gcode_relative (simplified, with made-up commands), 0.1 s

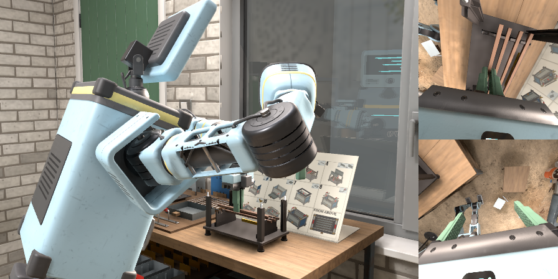R 330 -341 305, 1 0 -100, 0 -100 0, 110. L 448 51 103, 1 0 -100, 94 34 1, 6. Base. Camera -263 -1110 482, 46 88 -11, 89 -46 0

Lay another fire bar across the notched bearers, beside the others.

T2 G91 G1 X-0.7 Y0.0 Z-2.5 A0.0 B0.0 C0.0 S0.0
